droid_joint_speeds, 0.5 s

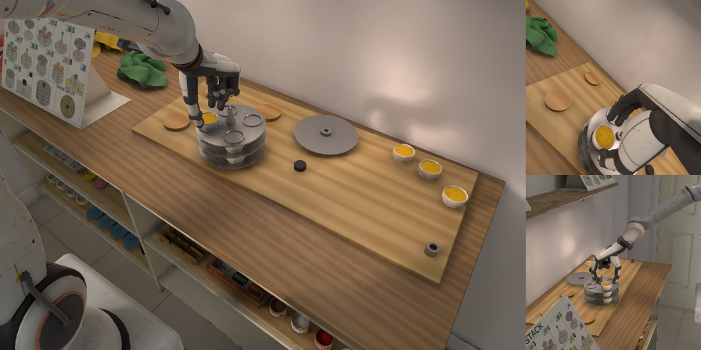R joints -17 4 118 -19 24 11, 605 173 997, 1 0 -100, 98 18 1, 60, tips 22 26 177, 34 108 178, 9 107 178, -14 58 91, -31 56 82. Torso joints 505. Base. Camera 55 -348 1514, 60 39 -70, 55 -83 1

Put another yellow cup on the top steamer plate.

[0.30, 0.18, -0.36, 0.34, 0.19, -0.59, 0.56, -0.002, 0.001, 0.000, -0.002, 0.000, 0.000, 0.000, 0.000, 0.000, 0.000, -0.002, 0.002, 0.001, -0.002, 0.006, 0.000, 0.000, 0.000, 0.000]
